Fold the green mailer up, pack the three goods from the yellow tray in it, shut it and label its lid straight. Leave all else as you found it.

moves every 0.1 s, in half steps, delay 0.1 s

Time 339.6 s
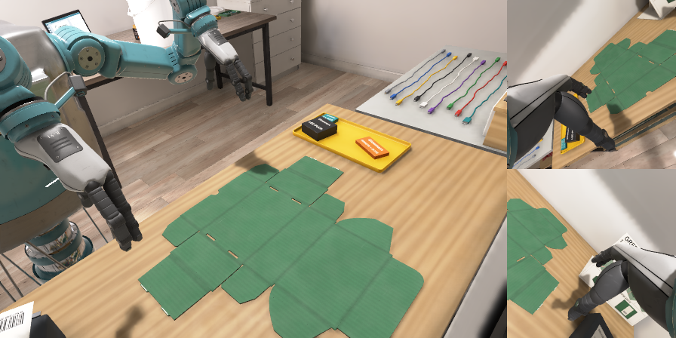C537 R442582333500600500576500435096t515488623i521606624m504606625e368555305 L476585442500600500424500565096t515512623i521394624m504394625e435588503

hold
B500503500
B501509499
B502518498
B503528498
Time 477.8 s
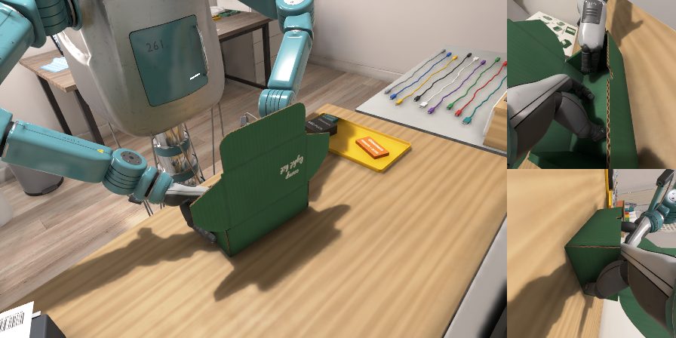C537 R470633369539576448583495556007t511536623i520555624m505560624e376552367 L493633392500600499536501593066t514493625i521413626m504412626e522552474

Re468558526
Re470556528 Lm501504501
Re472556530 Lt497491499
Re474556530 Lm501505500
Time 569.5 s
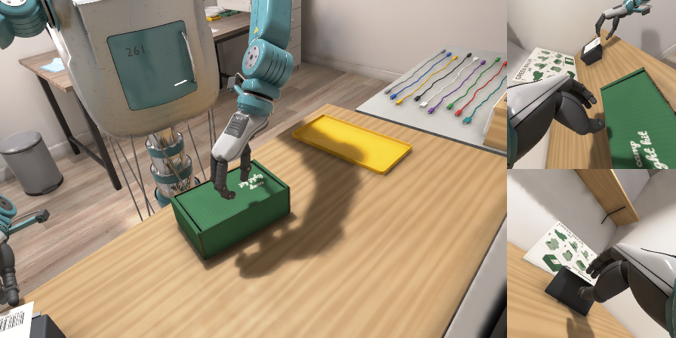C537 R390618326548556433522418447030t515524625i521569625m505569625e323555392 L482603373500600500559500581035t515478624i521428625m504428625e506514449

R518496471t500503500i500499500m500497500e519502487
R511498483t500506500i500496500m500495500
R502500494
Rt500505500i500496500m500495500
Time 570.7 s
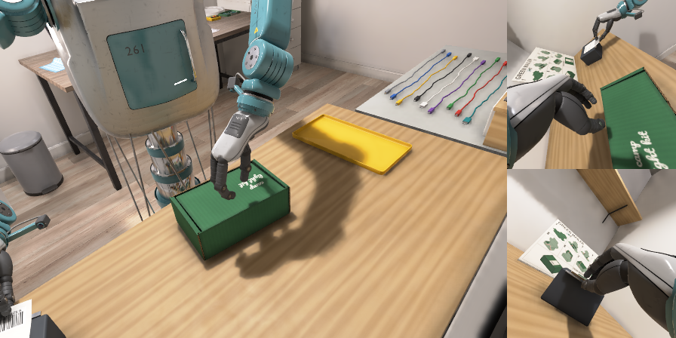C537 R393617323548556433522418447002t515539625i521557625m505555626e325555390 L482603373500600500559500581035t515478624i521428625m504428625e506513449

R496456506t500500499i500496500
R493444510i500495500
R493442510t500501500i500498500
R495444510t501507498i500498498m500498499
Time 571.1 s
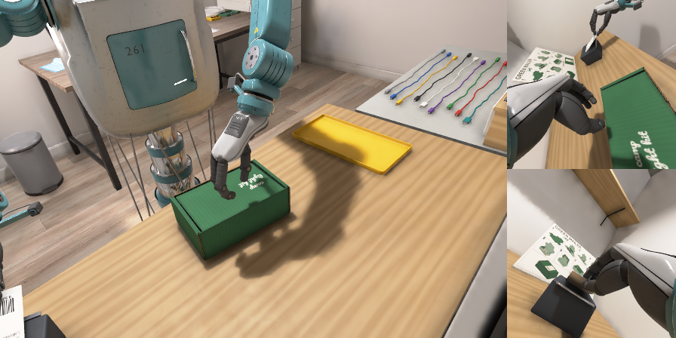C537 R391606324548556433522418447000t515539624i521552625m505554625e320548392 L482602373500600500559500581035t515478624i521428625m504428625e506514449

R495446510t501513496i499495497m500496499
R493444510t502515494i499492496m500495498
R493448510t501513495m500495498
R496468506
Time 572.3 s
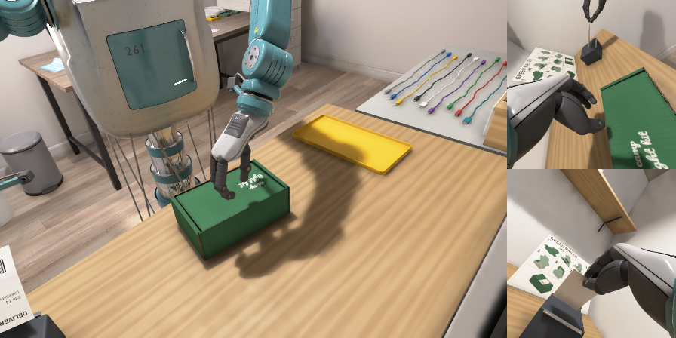C537 R397593332549556433523418448000t515542623i521553624m504553625e315541395 L482603373500600500559500581035t515478624i521428625m504428625e506513449

R586496562500494500500
R586496562500494500500i499495498
R586496562500494500500t500508497e542534471
R586496560500494500500
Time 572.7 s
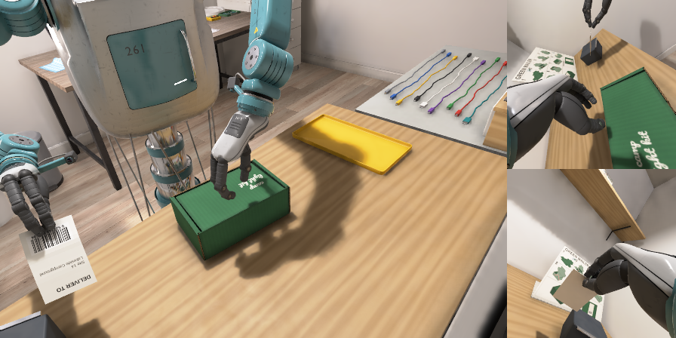C537 R416592345551556435525418448000t515542624i521553625m504553625e322549390 L482603373500600500559500581035t515478624i521428625m504428625e506514449

R586496560500494500500
R584498562500494500500
R584496562500494500500t501507497
R586496560500494500500
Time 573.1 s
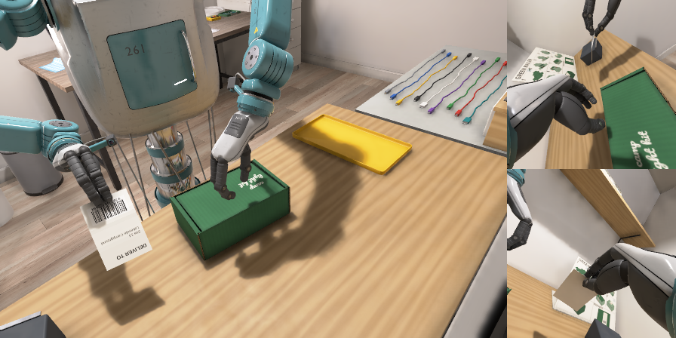C537 R434591358554557438527418450000t515542623i521553624m504553625e335559385 L482603373500600500559500581035t515478624i521428625m504428625e506513449

R586496562500494500500e580546482
R586496562500494500500
R586496562500492500500
R584496560500494500500
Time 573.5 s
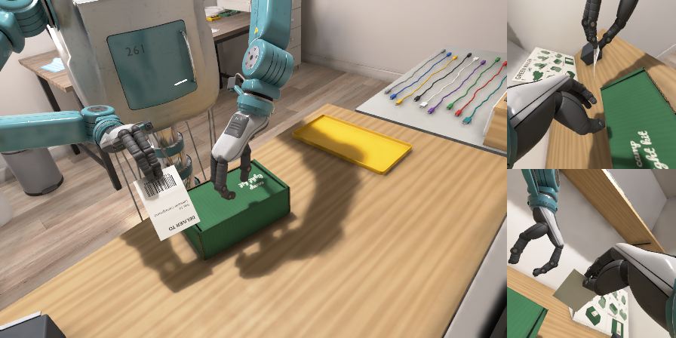C537 R453590372557557440530418451000t515541623i521553624m504552624e352569383 L483603373500600500559500581035t515478624i521428625m504428625e506513449

R584498560500494500500e592538507
R578510558500494500500e587534512
R567522549e573530517
R538518529500498500500
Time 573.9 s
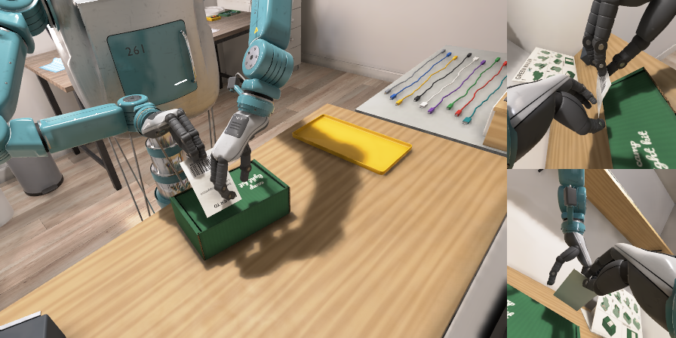C537 R469592384559556442531418452000t515541623i521553624m504552624e371577385 L483603373500600500559500581035t515478624i521428625m504428625e506513449

R513506511500498500500
hold
hold
R502510498500504500500
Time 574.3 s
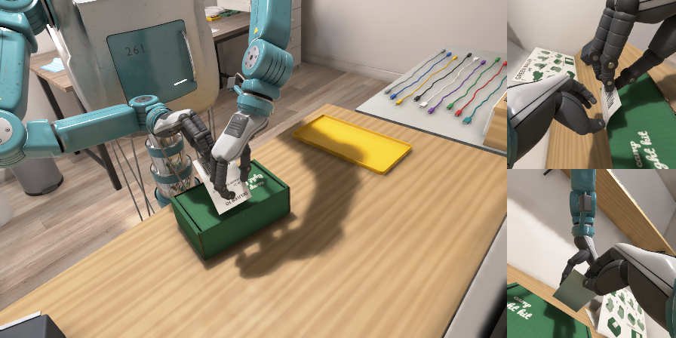C537 R471593385559556442532418452000t515541623i521553624m504552624e373577386 L482603373500600500559500581035t515478624i521428625m504428625e506514449

R502520500500506500500t500507498i500496499
R495526508498504498500
R487530517496502496500
R484530523494502496500 L494506502
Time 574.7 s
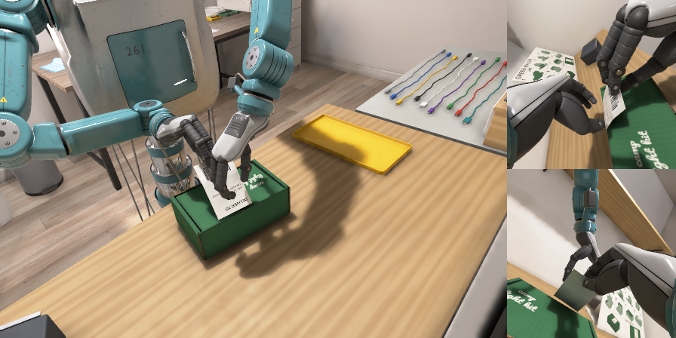C537 R470598386558555440529417453000t515541624i521553625m504552624e373581389 L482603373500600500559500581035t515478624i521428625m504428625e506514449

R484530523492500495500 L490512503
R486532521492500495500e495512510 L486516503e502510498
R487536519492500495500e501516516 L486516503e502510498
R491536515492500497500 L488516503500498500500e500512496
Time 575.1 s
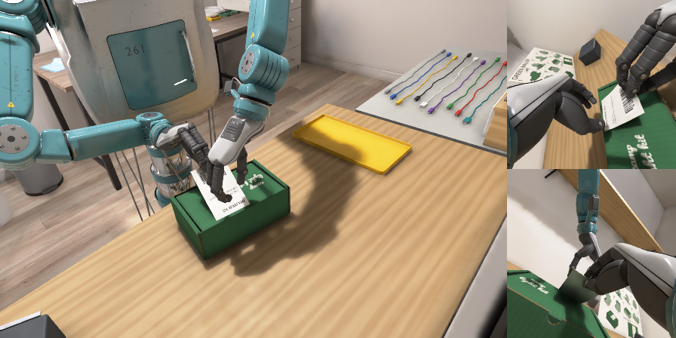C537 R467605391560549437526413457000t515541624i521553625m504552624e373585392 L480605374500600500559500581035t515478624i521428625m504428625e506515448

R491536513494500498500 L488518503e500514496
R495522508496500498500 L492530503e504526496
R498508504 L498542502e506536496
L500542500e506536498
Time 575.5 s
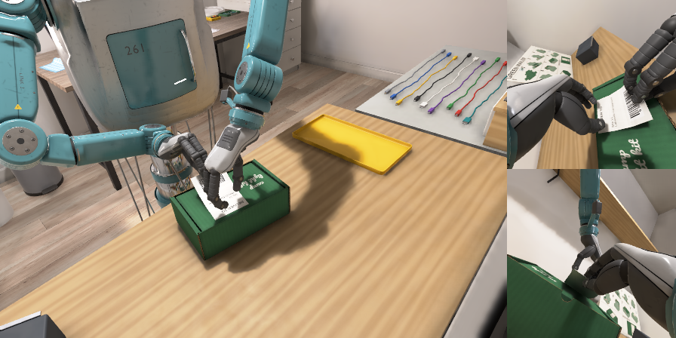C537 R466610393560546435525412460000t515541624i521553625m504552624e373587395 L478612374500600500559500581035t515478624i521428625m504428625e506520448

L500532500e504530498
L500516500e502518498
L500506502e500504500
R502502498 L500494502e504494502
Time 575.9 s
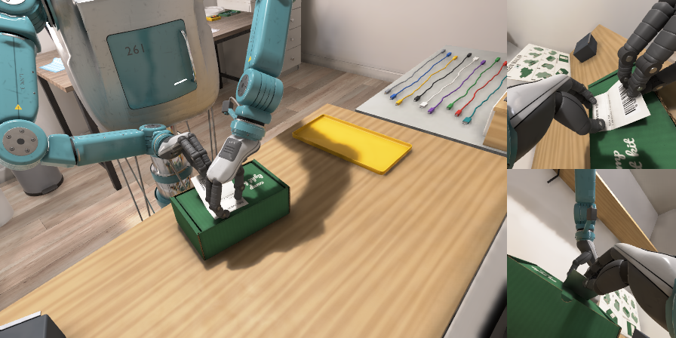C537 R466609393560546435525412460000t515541624i521553625m504552624e373587395 L478615374500600500558501581035t515478624i521429625m504428625e507524448

R502502496 L495482508e506482504
R502500494 L486476521e507468509
R502500496 L477482534e507464511
L482502529e506484506
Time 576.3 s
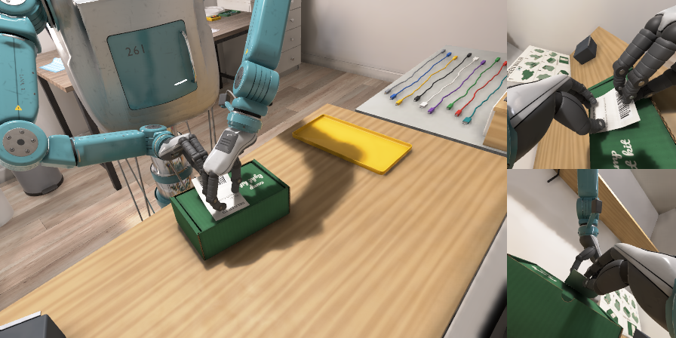C537 R466610392560546435525412460000t515541624i521553625m504552624e373587395 L475611378500600500558500581035t515478624i521428625m504428625e508518449

L491516511e502506500
L498524504
L498522502
L498524504
